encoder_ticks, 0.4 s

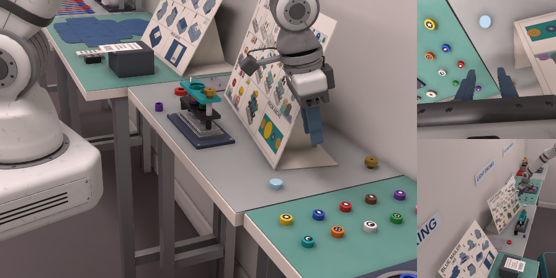R joints 37 23 118 2 25 -4, 469 -303 114, 21 -14 -97, 56 83 1, 36. Torso joints 471. Base. Camera -191 -827 481, 57 70 -42, 78 -62 2
2468,2311,3390,2074,2328,1997,36,471,0,0,2048

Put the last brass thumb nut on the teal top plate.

2473,2450,3200,2229,2396,1541,36,471,0,0,2048
